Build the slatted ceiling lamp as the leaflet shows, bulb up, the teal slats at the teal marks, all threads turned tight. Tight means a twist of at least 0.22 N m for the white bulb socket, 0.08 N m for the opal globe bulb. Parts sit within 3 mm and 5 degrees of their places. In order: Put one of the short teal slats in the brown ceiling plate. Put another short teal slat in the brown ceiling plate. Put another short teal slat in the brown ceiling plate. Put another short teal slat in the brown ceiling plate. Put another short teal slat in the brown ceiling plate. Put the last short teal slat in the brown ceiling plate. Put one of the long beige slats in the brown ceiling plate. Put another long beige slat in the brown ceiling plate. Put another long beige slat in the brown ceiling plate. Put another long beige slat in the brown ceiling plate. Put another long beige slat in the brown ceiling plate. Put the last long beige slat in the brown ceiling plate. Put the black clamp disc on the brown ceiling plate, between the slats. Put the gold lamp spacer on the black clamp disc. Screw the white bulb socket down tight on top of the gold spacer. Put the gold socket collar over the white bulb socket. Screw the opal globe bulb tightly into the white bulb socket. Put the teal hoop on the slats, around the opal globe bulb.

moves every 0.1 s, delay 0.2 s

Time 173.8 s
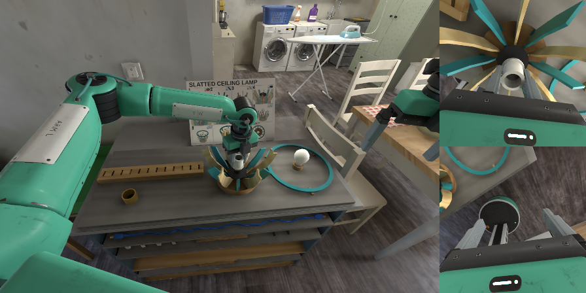C543 R599566317500600500597500476110e656526246 L520622362500600500595500530037e431548345 E514542

L499503502500554499500
L499503502500546499500
L499503502500528499500e501500500
L499503501500512500500
hold
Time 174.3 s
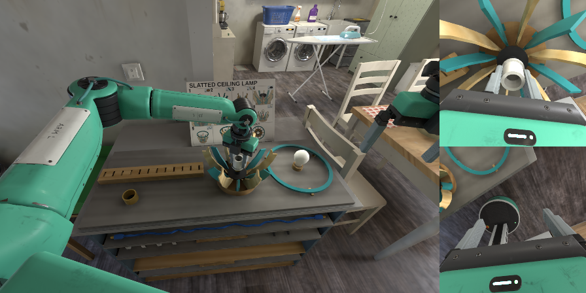C543 R599567317500600500597500476110e656526246 L520623362500600500582500443038e431550345 E514542

hold
L499502500500502499531
hold
hold
hold
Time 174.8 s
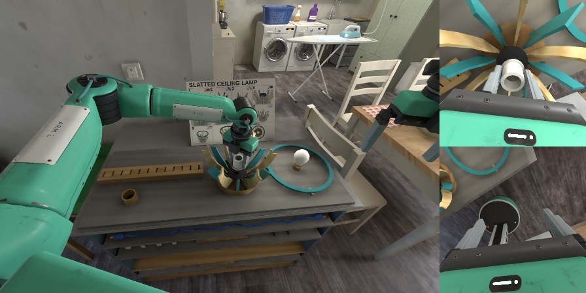C543 R599567317500600500597500476110e656526246 L520623362500600499580500440053e431549344 E514542

hold
L499498499
L499497500
L499492500
L498484499
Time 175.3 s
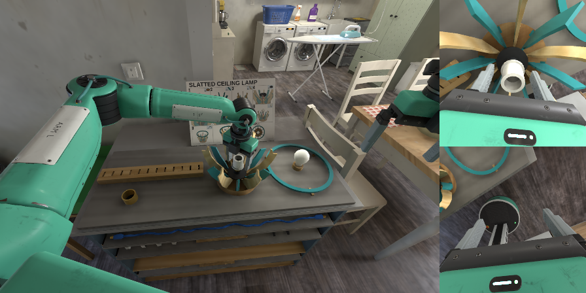C543 R599567317500600500597500476110e656526245 L520623362500600500579499439068e431549344 E514542

L493466498501499500500
L485450496500497500500
L469443492500495500500
L454447489500492500500
L441464486500490500500
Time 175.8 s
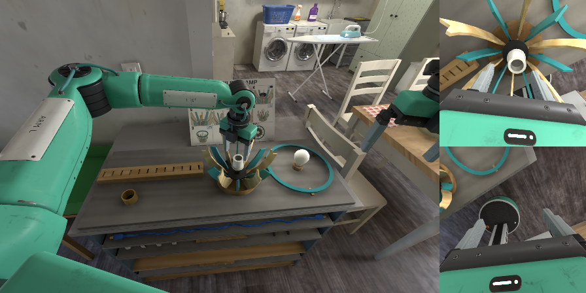C543 R599567317500600500597500476110e656526245 L516606361501600500581500441068e427543343 E514542

L435483485499489500500e442493477
L432495484499488501500
L432499484499487501500
L433502484500488501500
L433507484500488500500
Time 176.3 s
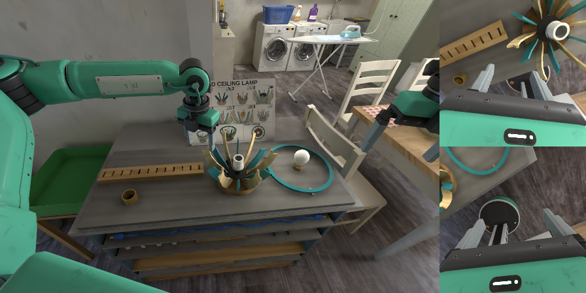C543 R599567317500600500597500476110e656526245 L485594354500600500591500458068e398536332 E514542

L432523483499488500500e445520455
L432540483499488501500e449525452
L433554484500488501500e456528450
L435561484500488500500e459528446
L440558484500489500500
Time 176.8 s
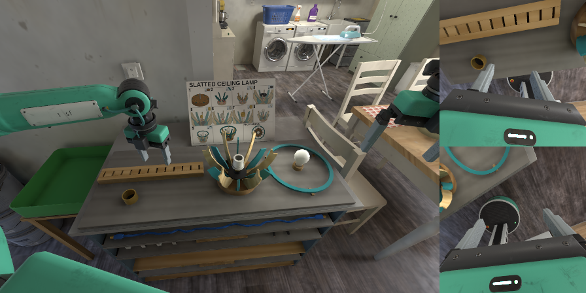C543 R599567317500600500597500476110e656526246 L450606346500600500598500479068e368545309 E514542

L448548486500491501500
L464532490500494501500
L480517495500496500500
L492507498
hold
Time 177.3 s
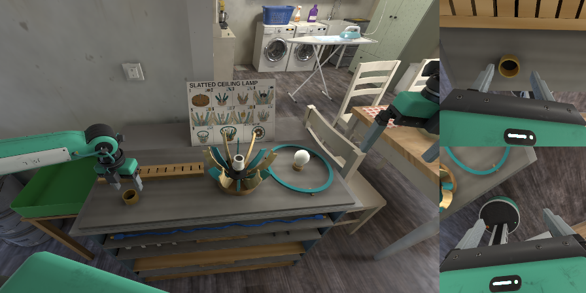C543 R599567317500600500597500476110e657526246 L424631339501600500600499495068e353556284 E514542

hold
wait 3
L501499499
L502499499
hold
hold
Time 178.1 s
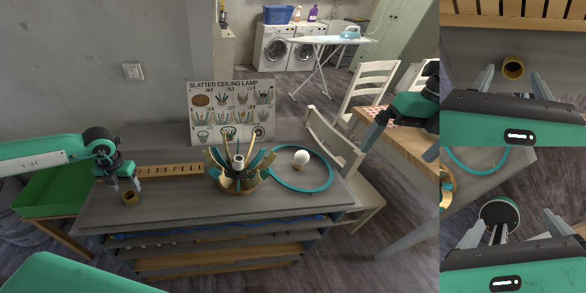C543 R599567317500600500597500476110e657526246 L423632339501600500600499496068e352557282 E514542

hold
L500502497
L500507495500500501500
L500514494
L500519495
L500518497
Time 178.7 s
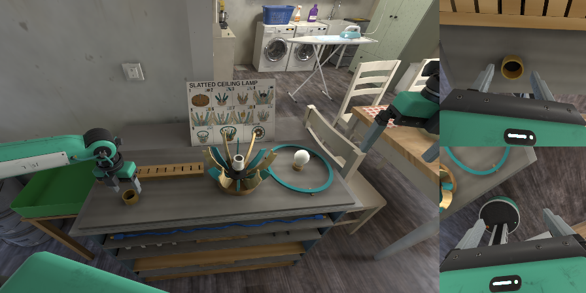C543 R599567317500600500597500476110e657526246 L423634338500600500600500496068e352557283 E514542

L500514498
hold
L500501499
L501499499
hold
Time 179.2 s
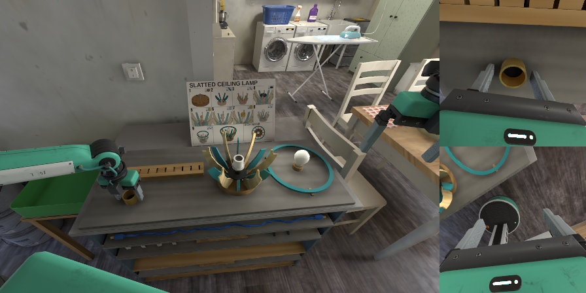C543 R599567317500600500597500476110e657526246 L423642337500600500600500495068e353558284 E514542

L500499499500500500471
hold
hold
hold
hold
L501499499501500500493
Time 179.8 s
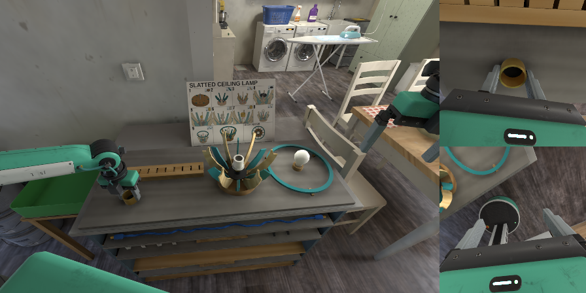C543 R599567317500600500597500476110e657526246 L423642337500600500600500496046e353558284 E514542

hold
hold
L500498499
L500496499
L501493499
L506488501
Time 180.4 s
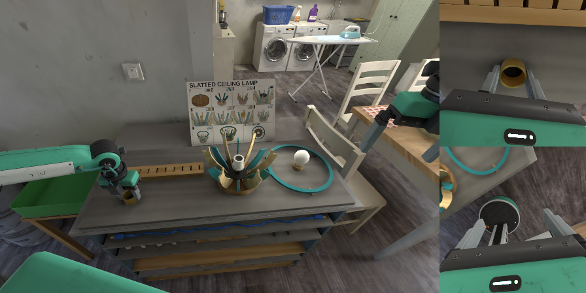C543 R599567317500600500597500476110e657526246 L423642337500600500600500496046e352558284 E514542

L514481503
L530465507
Re499500501 L545448510e520485539
L558437513e530478551
L564433515499500500500e540472557
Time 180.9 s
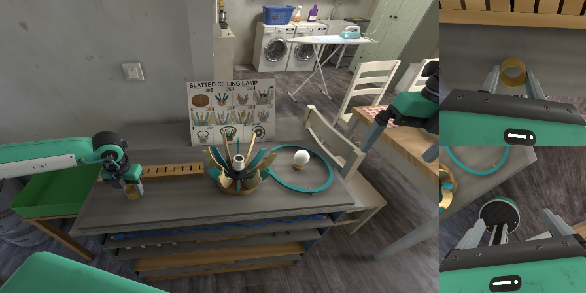C543 R599567317500600500597500476110e657526246 L430633339500600501600500496046e355557289 E514542

L566435515e546470556
L566441515e551466551
L566459514
L566477515
L566491515
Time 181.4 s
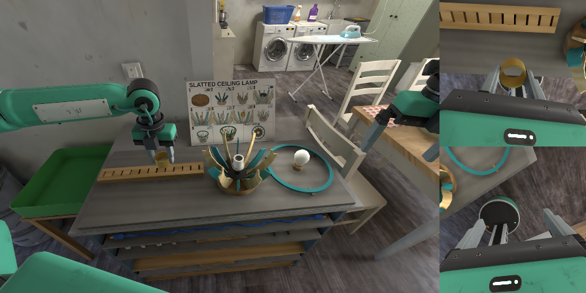C543 R599567317500600500597500476110e656525246 L462600347500600500600500496046e375541316 E514542

L566498516e561490534
L565506515
L564514515
L559528514
L551536513
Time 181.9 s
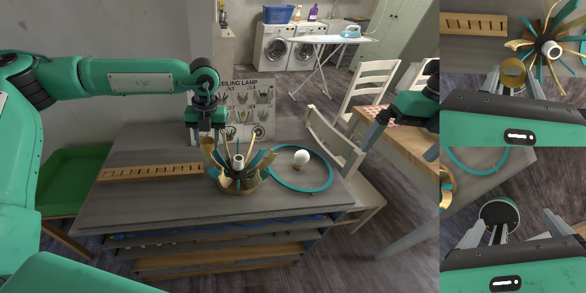C543 R599567317500600500597500476110e656525245 L497594356499600499600501496046e407534335 E514542

L534532509
L518521505
L506509502
hold
L498500500
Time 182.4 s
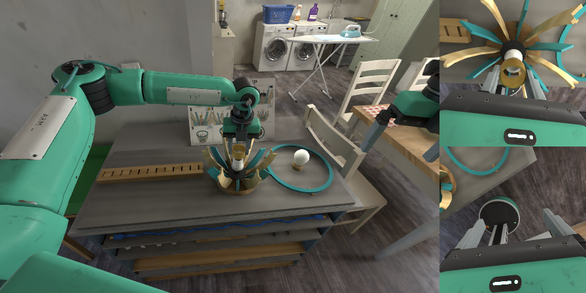C543 R599567317500600500597500476110e656525245 L520608361500600499600500496046e430541343 E514542

hold
hold
hold
L497499499
L496500499
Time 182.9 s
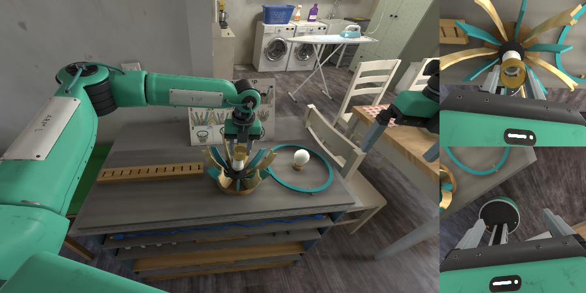C543 R599567317500600500597500476110e656525245 L521609362500600500600500496046e431542343 E514542

hold
hold
hold
L499501499
L499503498
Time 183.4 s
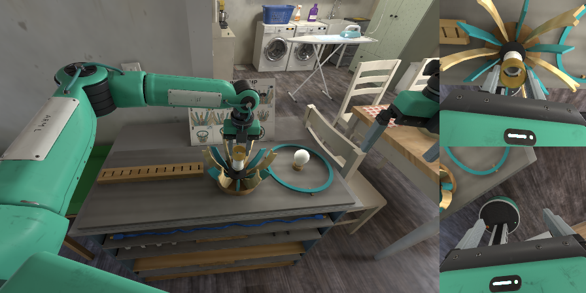C543 R599567317500600500597500476110e656525245 L520609362500600500600500496046e430542343 E514542

L499506498
L499507499e501500500
L499506499e501500500
L499503499
L499502499
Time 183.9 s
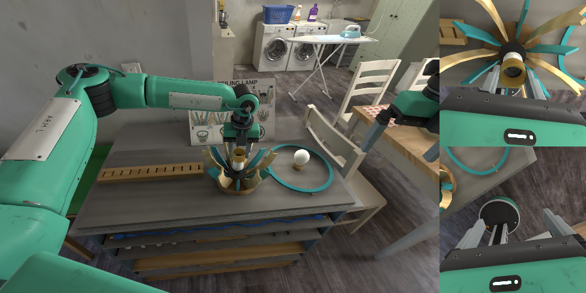C543 R599567317500600500597500476110e656525245 L520612362500600500600500496046e430543343 E514542

hold
hold
hold
L499504499
L499510499
L498516499
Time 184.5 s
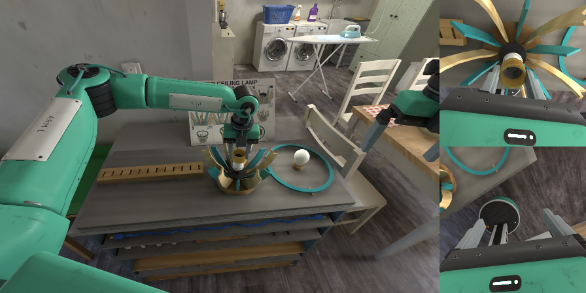C543 R599567317500600500597500476110e656525245 L520613362500600500600500496046e430543344 E514542

L499517499
L499513499
L499506499
L499502499
hold
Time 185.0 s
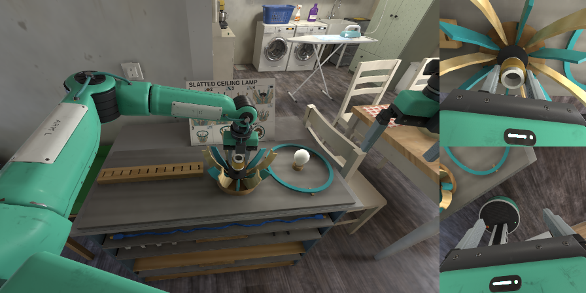C543 R599567317500600500597500476110e656525245 L520621362500600500600500496046e431547344 E514542

hold
hold
R499499499500500500469 L499501499500500500512
hold
hold
hold
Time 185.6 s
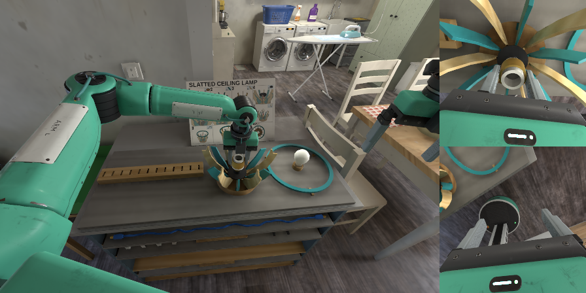C543 R599567317500600500597500476094e656525245 L520621362500600500600500496057e431547344 E514542

hold
L498498499
R498499502 L498494499
R496500508500501500500 L499488499
R493507521500503500500 L496474500
R490519538500505500500 L489455501
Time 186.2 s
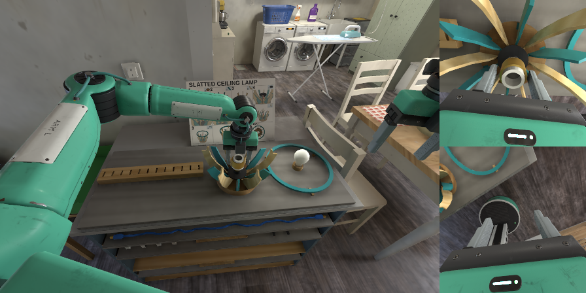C543 R599567318500600500597500476079e656525246 L520620362500600500600500496058e431547344 E514542

R487537552500507500500 L475442503
R484554561501508499500e476513554 L459438504e462471487
R483564566501509499500e471519558 L444448505e451477482
R483567566501509500500e467525558 L435466506500500500500e445489479
R484564563501508500500 L430483506e443500477
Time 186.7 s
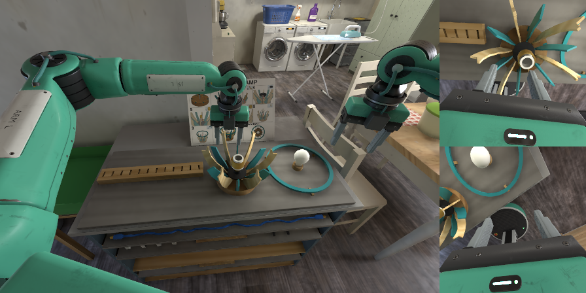C543 R593585342500600499594500465079e648528264 L508595363500600500600500496058e420536340 E514542

R486556558501508500500 L430493507e445506475
R489542545502506500500 L430498507e448510473
R493526528502504500500 L431499506e452510471
R497512514 L432499505
L432499505
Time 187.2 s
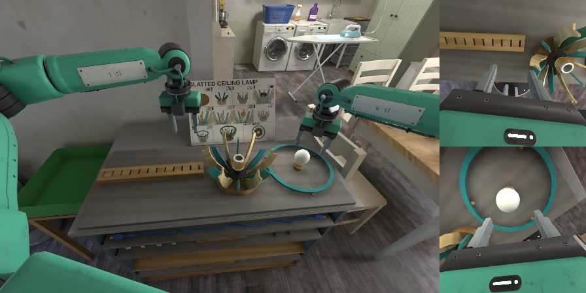C543 R587614371500600499588500453079e631541289 L472588366501600500600499496058e391535326 E514542

L435499506
L441499506
L454499504e480507479
L471499502e489501487
L486498501
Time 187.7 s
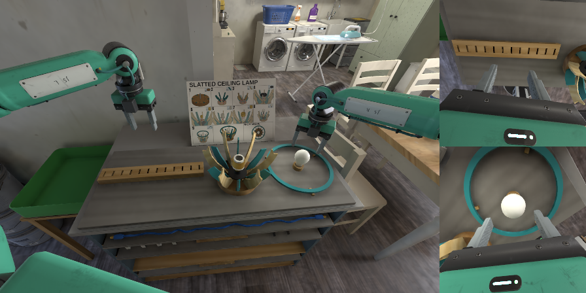C543 R586616374500600500588500452079e629543292 L438589370501600500600499496058e370542310 E514542

hold
hold
L501499498
hold
hold
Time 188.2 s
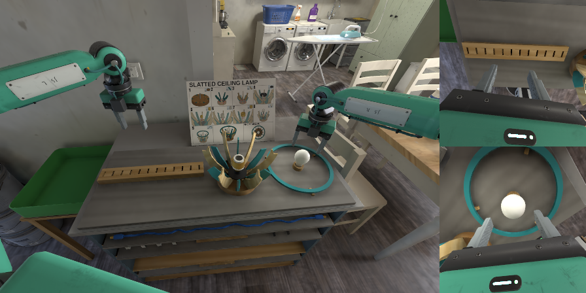C543 R586616374500600500588500452079e628543292 L432588371500600500600500496058e366542305 E514542

hold
R501499498 L503498498
R501498497
hold
hold
L501499498
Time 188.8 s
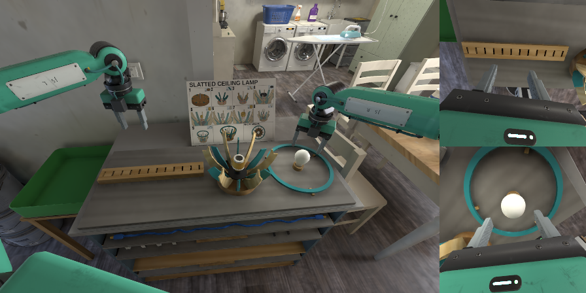C543 R586615373500600500588500452079e629543292 L432588370500600500600500496058e366542306 E514542

R501500499
R501502500
R502505500500501500500
R503511500
R503519501
R502526501
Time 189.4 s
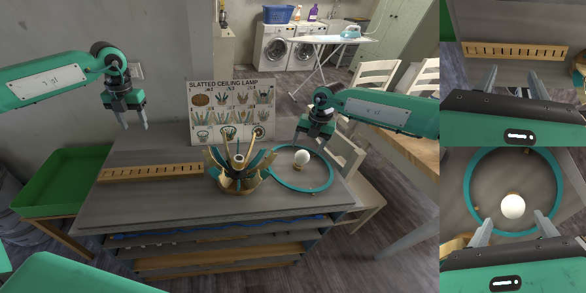C543 R586616374500600500587500452079e629544292 L433588370500600500600500496058e366542306 E514542

R501529499
R501525499
R500517499
R500508499
R500503498
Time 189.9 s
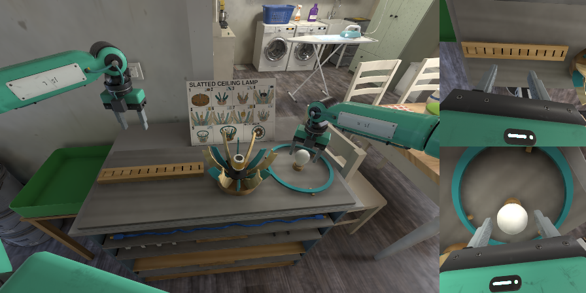C543 R587629374500600500587500451079e628550294 L433588370500600500600500496058e366542306 E514542

hold
hold
R501498499500500500472
hold
hold
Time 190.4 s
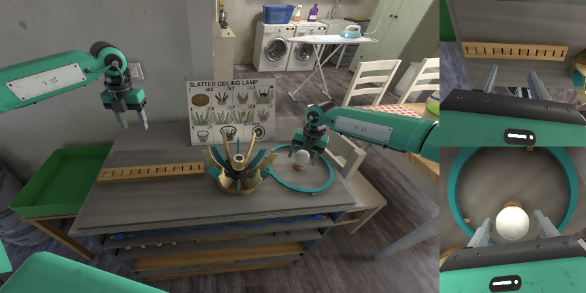C543 R587632374500600500587500451079e628552294 L433588370500600500600500496058e366542306 E514542

R501499498
hold
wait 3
R500497499
R500495499
R501493499500499500500
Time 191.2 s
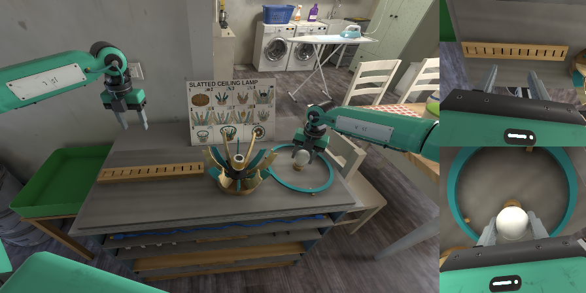C543 R587632374500600500587500451055e628552294 L433588370500600500600500496058e366542306 E514542

R501489498
R500481498
R498465498
R493449497500498500500
R479438494500494500500e492468501
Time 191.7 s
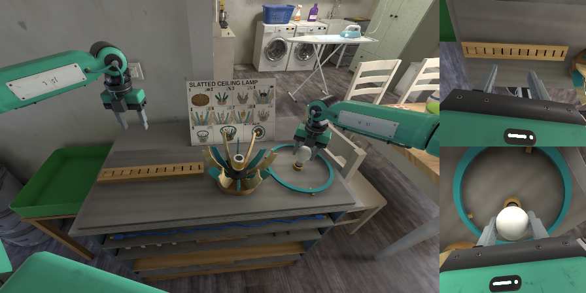C543 R587625374500600500588500452055e628549293 L433588370500600500600500496058e366542305 E514542

R464434491500490500500
R450435488500486500500
R440441485500483500500
R435458484499482500500
R435477484499482500500
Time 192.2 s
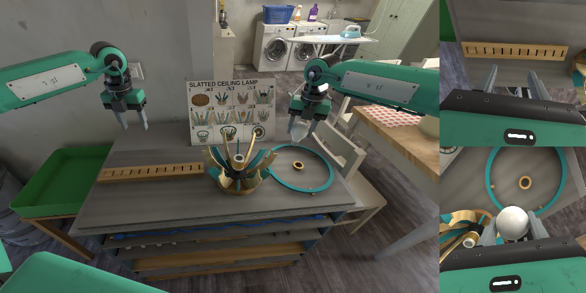C543 R570593370500600500595500467055e624534293 L433588370500600500600500496058e366542306 E514542

R435496484500482501500e466495518
R436509485500482501500
R442523485500483500500
R449533487500486500500
R465529491501490501500
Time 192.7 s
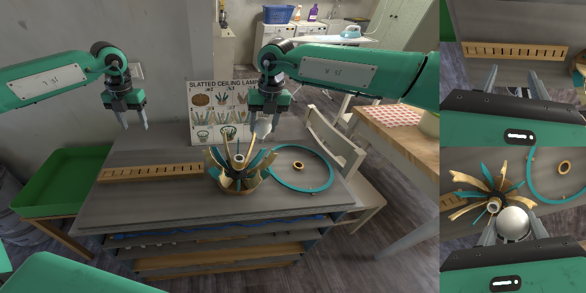C543 R535587363500600499600500500055e608527302 L433588370500600500600500496058e367542306 E514542

R480518494501494501500
R493507496
hold
R501499499
hold
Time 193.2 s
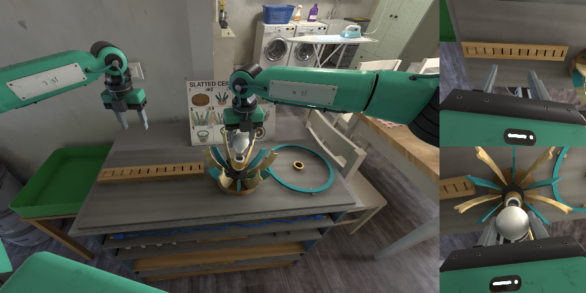C543 R522598360500600500599500513055e598533307 L433588370500600500600500496058e367542306 E514542

hold
hold
R501500499
R502501499
R502503499
R501504500
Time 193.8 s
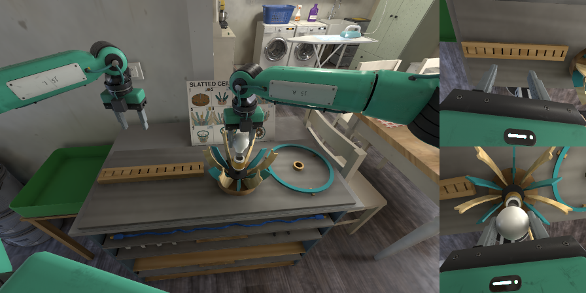C543 R522599360500600500599500513055e598534307 L433588370500600500600500496058e367542306 E514542

R501505500
R501505500
R502505499
R501505499
R501505499
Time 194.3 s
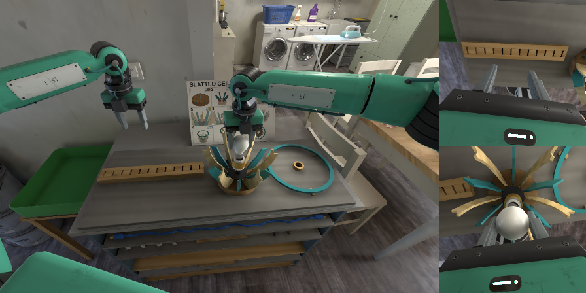C543 R522601360500600500599500513055e598535308 L433588370500600500600500496058e367542306 E514542

R501504499
hold
hold
hold
R501502498
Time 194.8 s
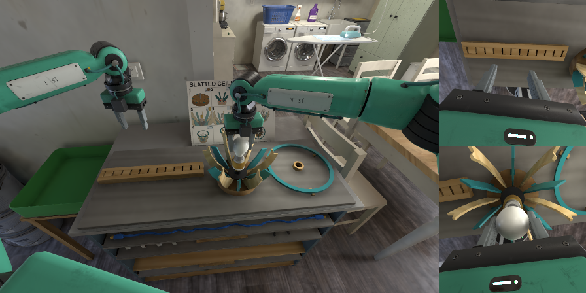C543 R522604361500600500599500513055e598536308 L433588370500600500600500496058e367542306 E514542

R501504498
R501506499
R500505499500503500500
R500503499500517500500e496498501
R501502499500533501500
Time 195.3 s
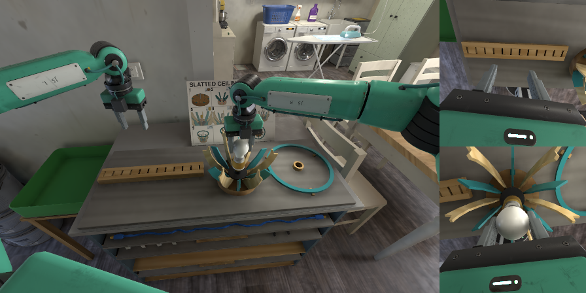C543 R522606360500600500599500513055e598537308 L433588370500600500600500496058e367542306 E514542

R501502499500545500500
R501502499500552500500
R501502499500555501500e495493500
R501502499500556501500
R501502499500556500500
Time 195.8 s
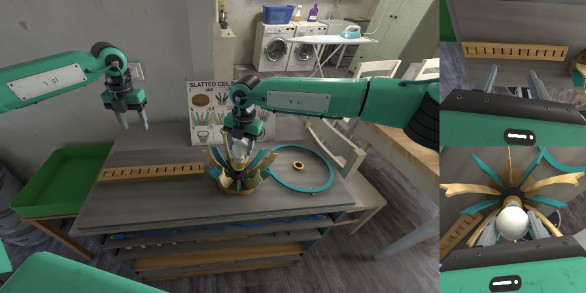C543 R522606361500600500584500445055e597535308 L433589370500600500600500496058e367542306 E514542

R501502499500556500500
R501502499500556500500
R501502499500555500500e492490500
R501502499500555500500
R501502499500556500500
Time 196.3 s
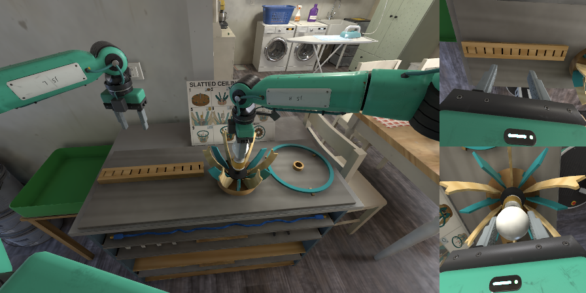C543 R522606361500600500498500400055e595530307 L433588370500600500600500496058e367542306 E514542

R501502499500556500500 L501499499
R501502499500556500500e491489499
R501502499500556500500
R501502499500556500500
R501502499500556500500
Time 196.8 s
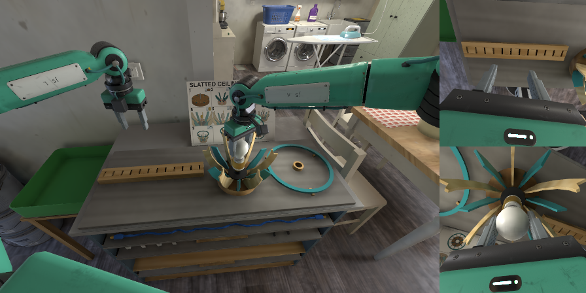C543 R522607361500600500414500448055e592524306 L433588370500600500600500496058e367542306 E514542

R501502499500555500500e487488498
R501502499500555500500
R501502499500555500500
R501501499500551500500
R501501499500542500500
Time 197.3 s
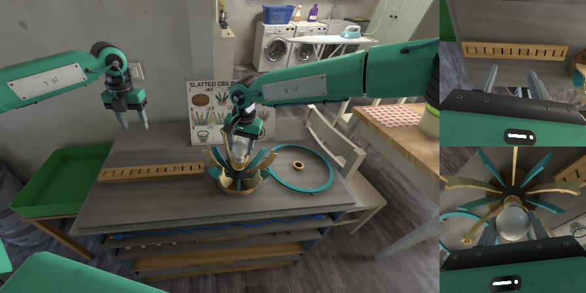C543 R522607361500600500411500545055e587516305 L433588370500600500600500496058e367542306 E514542

R501501499500525500500
R500501499500510500500
hold
hold
R501501499500500500513
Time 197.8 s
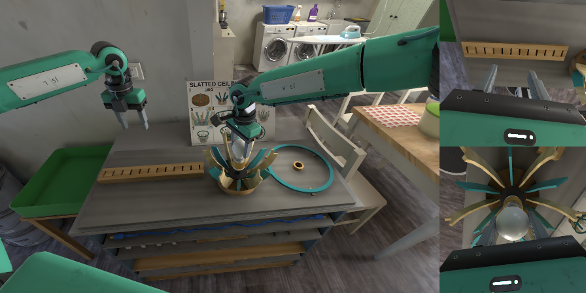C543 R522607361500600500444500583055e584512303 L433588370500600500600500496058e367542306 E514542

hold
hold
hold
R501499498500497500500
R500499498500483500500
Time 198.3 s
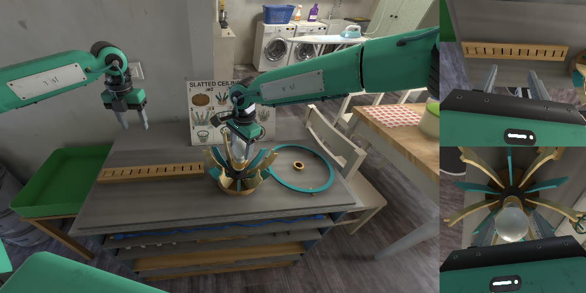C543 R522607361500600500444500583068e584512303 L433588370500600500600500496058e367542306 E514542

R500499499500467500500e505510504
R501499499500454500500
R501500499500448500500
R501499498500446500500
R501499498500445500500
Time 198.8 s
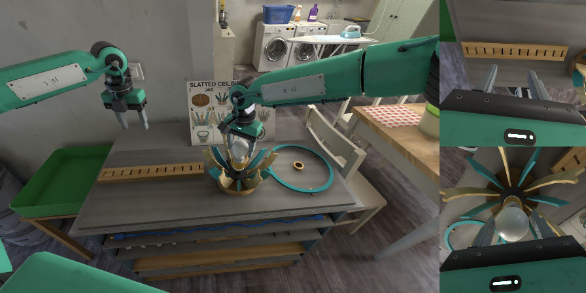C543 R522607361501600500410501543068e586515304 L433588370500600500600500496058e367542306 E514542

R501499498500445501500e507515504
R501500499500445501500
R500500499501445500500
R500499499501445500500
R501499498500445500500
